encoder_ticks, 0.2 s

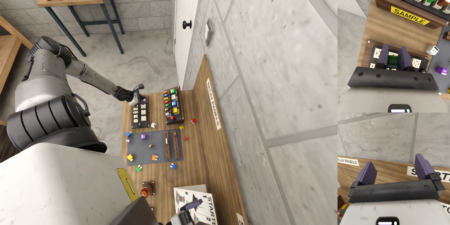R joints -59 -1 -19 135 12 39 138, 196 -156 393, 92 -11 38, -19 -97 17, 94. L joints -9 76 -57 98 -72 -13 -45, 272 472 103, 59 -24 -77, -36 -93 1, 26. Torso joints 586. Base. Head 56 69. Camera 191 47 906, 20 30 -93, 83 -56 0
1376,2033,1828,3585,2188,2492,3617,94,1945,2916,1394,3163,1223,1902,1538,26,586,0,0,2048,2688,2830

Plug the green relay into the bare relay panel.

1377,2033,1828,3585,2188,2492,3617,94,1953,2906,1410,3114,935,1941,1793,20,586,0,0,2048,2687,2830
